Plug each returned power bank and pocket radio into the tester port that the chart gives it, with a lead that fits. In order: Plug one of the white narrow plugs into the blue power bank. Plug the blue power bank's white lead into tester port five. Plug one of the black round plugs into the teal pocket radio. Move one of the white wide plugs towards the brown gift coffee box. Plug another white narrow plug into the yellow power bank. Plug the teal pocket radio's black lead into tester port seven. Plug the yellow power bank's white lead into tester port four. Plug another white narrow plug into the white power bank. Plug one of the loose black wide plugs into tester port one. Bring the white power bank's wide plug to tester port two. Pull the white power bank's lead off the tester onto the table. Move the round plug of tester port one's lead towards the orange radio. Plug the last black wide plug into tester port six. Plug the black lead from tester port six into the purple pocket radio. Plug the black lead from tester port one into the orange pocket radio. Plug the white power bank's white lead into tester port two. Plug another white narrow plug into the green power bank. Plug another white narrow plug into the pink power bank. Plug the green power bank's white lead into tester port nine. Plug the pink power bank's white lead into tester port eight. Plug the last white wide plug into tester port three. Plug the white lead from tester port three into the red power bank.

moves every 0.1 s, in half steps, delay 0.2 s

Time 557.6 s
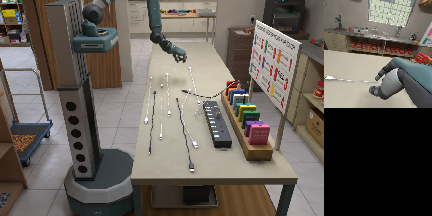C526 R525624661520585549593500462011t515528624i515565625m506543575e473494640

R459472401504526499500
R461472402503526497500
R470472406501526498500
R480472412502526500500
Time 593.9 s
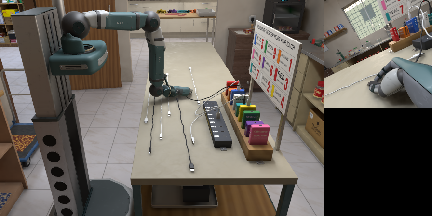C526 R536656617536536586592500461004t517532624i516559624m506544566e485552579

hold
hold
hold
Rt498506499i500498500
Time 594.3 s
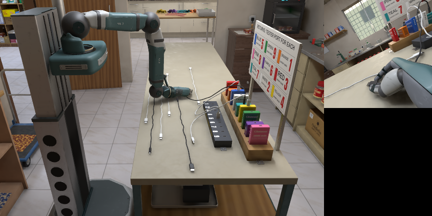C526 R536656617536536586592500461004t517532624i516559624m506544566e485552579

Rt499511497i501493498
Rt500516495i502489496m500501499
R502500500497500503500i502488496m500501498
R502468500483496506500m500501498
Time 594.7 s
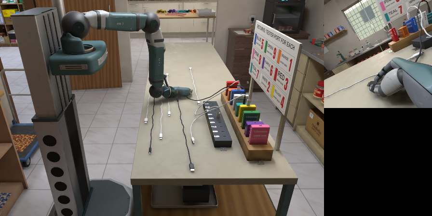C526 R536656617536536586592500461004t517533624i516559624m506544566e485552579

R503428497467492510500m500500498
R501400489461490508500t500513496i501489497
R499390480459488502500t500514495i501488496m500500499
R499388471458486498500
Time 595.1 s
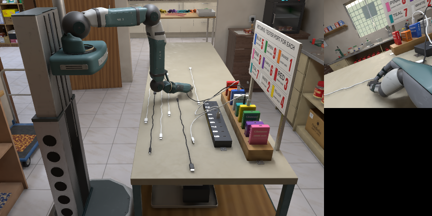C526 R536647616531551580593498465003t516534624i516560625m506545563e484531578

R500388467458484496500i502487495
R501390463458484496500
R501394456460486498500
R501408438463488499500
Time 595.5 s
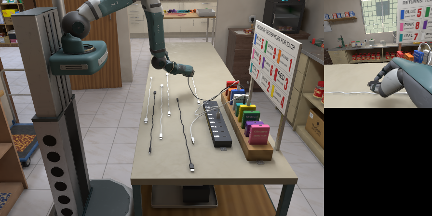C526 R536624609525573564596488476003t516534624i516560625m506545563e476502570

R501426421465492499500
R503452404471498501500
R504472394476504502500
R503484390480508503500
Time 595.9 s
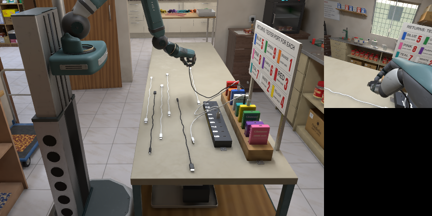C526 R536607593522587544597481487003t516534624i516560625m506545563e465485558

R505490387480510503500
R505492387482510502500
R504494386481510505500
R506494385481510505500
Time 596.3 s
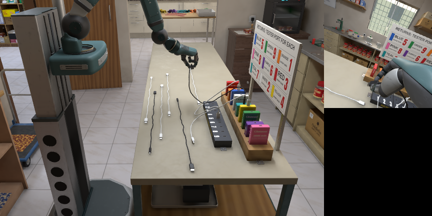C526 R536604570522593530597481485003t516534624i516560625m506545563e462480548

R506494383483510504500
R506492383483510506500
R506492383484510508500
R510494384484510508500
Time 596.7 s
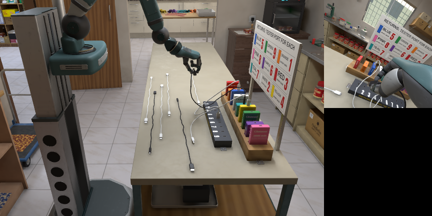C526 R537603546521597516596483480003t516534624i516560625m506545563e460478538

R519496386484508508500
R534498390484504510500
R551502399484500510500
R567512415486496510500
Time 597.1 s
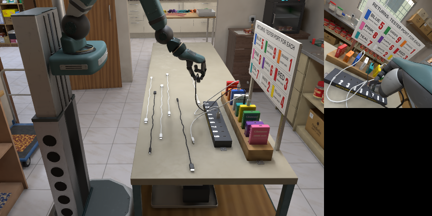C526 R540602522515599503596486476003t516534624i516560625m506545563e460479530

R576524434488494509500
R566542451489492507500
R551556465489490507500
R537562476491490506500
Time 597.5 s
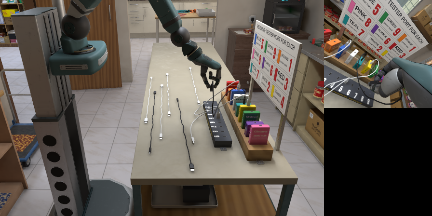C526 R555605506507600494598492480003t516534624i516560625m506545563e470488524

R527564485493490504500
R518564489493492504500
R514562490495492503500
R513562493495492503500t501512497i502490497
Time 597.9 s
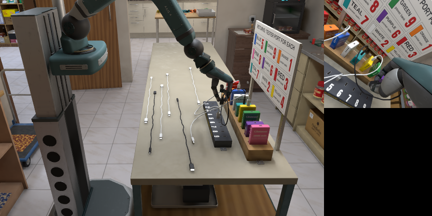C526 R562619501503599488599496488003t516534624i516560625m506545563e479500521

R513560495495492503500t501510497i502491497
R513556495495494503500t501506499i501496499
R511550493496494501500t500506499i500495499
R505530497496496501500
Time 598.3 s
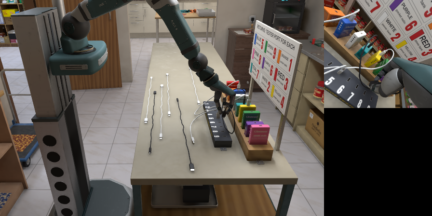C526 R565632499500599484600499493003t516534624i516560625m506545563e485511519

R502510500t500507498i501493498m500500501
hold
R500498500
hold
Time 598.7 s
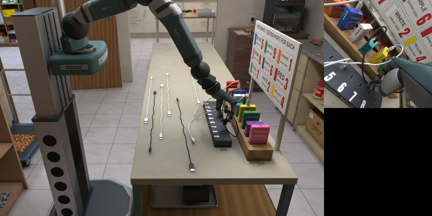C526 R566638498500598483600500496003t516534624i516561625m507545563e486515518

hold
hold
hold
hold
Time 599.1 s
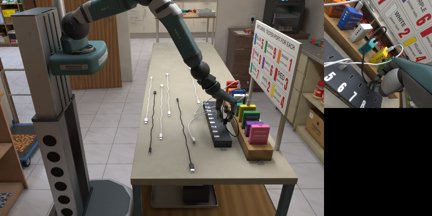C526 R566637498500598483600499496004t516534624i516561625m507545564e486515518

hold
hold
hold
hold
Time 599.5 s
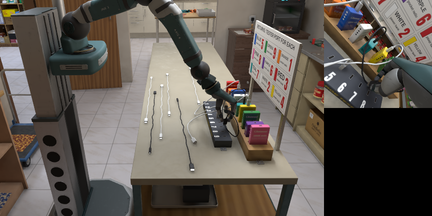C526 R566637498500598483600499496004t516534624i516561625m507545564e486514518

hold
R499502502500502498500
R487508514501504489500
R475514525502506483500
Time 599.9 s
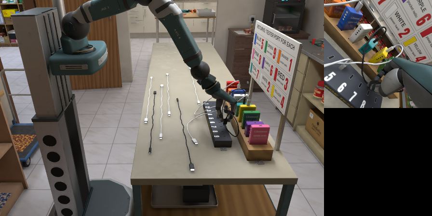C526 R566637498500598483600499496004t516534624i516561625m507545564e486515518

R480514517503504487500
R493512506501502496500
R502508500
R501504498
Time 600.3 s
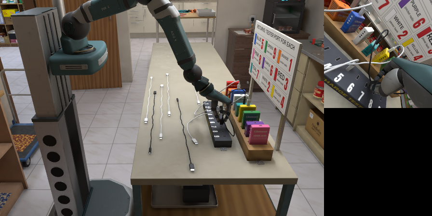C526 R562640502508598484599491493004t516534624i516561625m507545564e486515519

R500504498
hold
hold
hold
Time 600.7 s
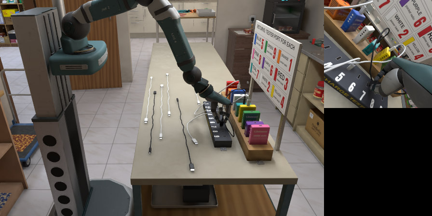C526 R563641501508598484599491492004t516534624i516561625m507545564e487515519

hold
R500502500
Rt500505499i500495499m500500501
R501500504i500496499m500499502
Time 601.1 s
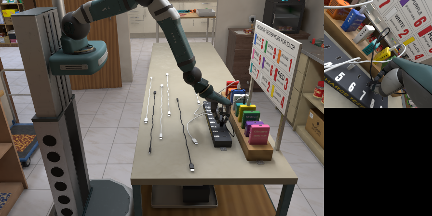C526 R563641501508598484599491492004t516534624i516561625m507545564e487516519

R500500506t500504499m500499503
R500500508
R500500508502500500500m500500502
hold
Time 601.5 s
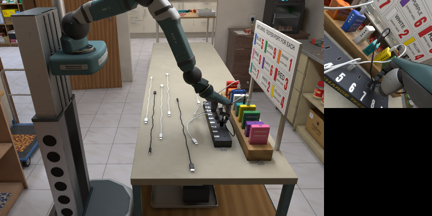C526 R563641502508598484599491493003t515534624i515561625m507544566e487515520

hold
hold
hold
hold
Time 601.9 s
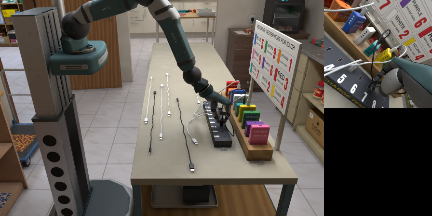C526 R563641503508599485599491492003t514534624i515561625m507544567e487515520

hold
R499502504498498500500
R500502508498496500500
R500502506498496500500
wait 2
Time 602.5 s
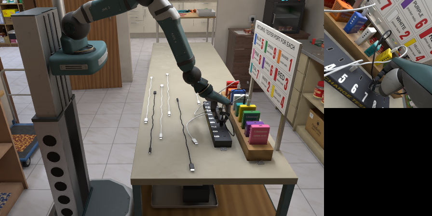C526 R563641504508598484599491494003t514534624i515561625m507544567e487515520

hold
hold
hold
hold
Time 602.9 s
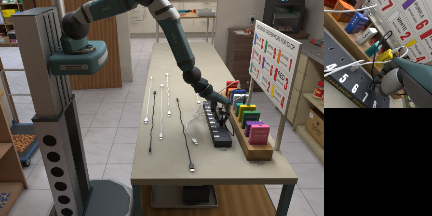C526 R563641504508598484599491495003t514534624i515561625m507544567e487515520

hold
hold
hold
hold
R501500496500500500500
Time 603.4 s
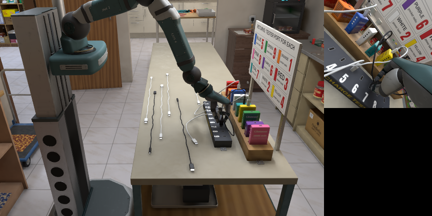C526 R563641504508598484599491495003t514534624i515561625m507544567e487515520

R500500494
R501500496
hold
hold
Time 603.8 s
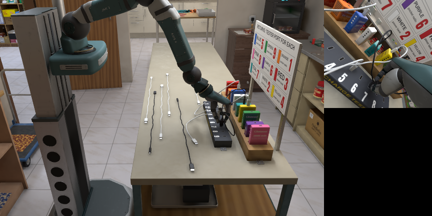C526 R563641503508598483599491495003t515534624i515561625m507544567e487515520

hold
R500500498500500500500t501507498i501493498
R501494498m500500499
R503486497m500501498
R510480489501502504500t501507498
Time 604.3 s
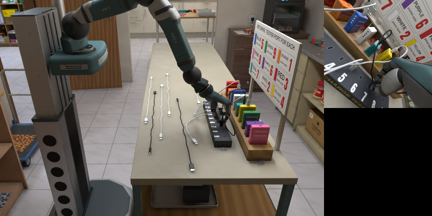C526 R563641503508598483599491495003t515534624i515561625m507544567e487515520

R516480482504504507500m500501498
R513488484
hold
hold
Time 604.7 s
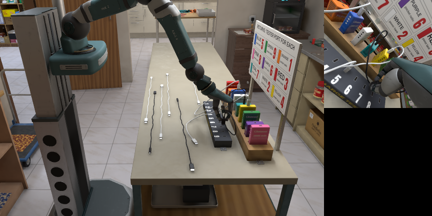C526 R565638500505599485600494493003t515534624i515561625m507545565e486514519

hold
R487508516495494497500
R478514526493490496500
R484514520
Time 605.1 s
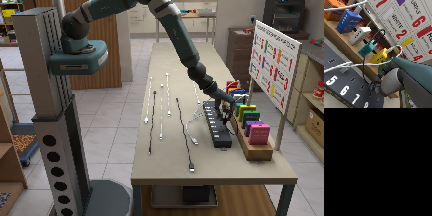C526 R565638500505599484600494493003t515534624i515561625m507545564e486514520

R496512507500498498500
R502510500
R502506500
R500502500
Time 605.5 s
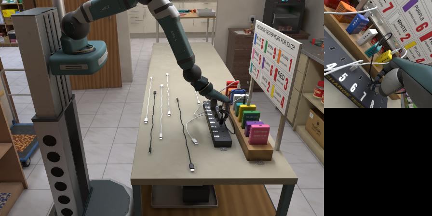C526 R562641503508598482600492497003t515534624i515561625m507545564e487515520

R500502500
hold
Rt501508498i501492498m500500499
hold
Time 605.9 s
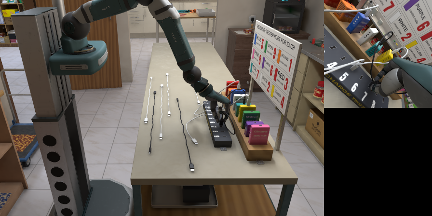C526 R563641503508598482600492497003t515534624i515561625m507545564e487515520

Rm500500499
hold
hold
hold
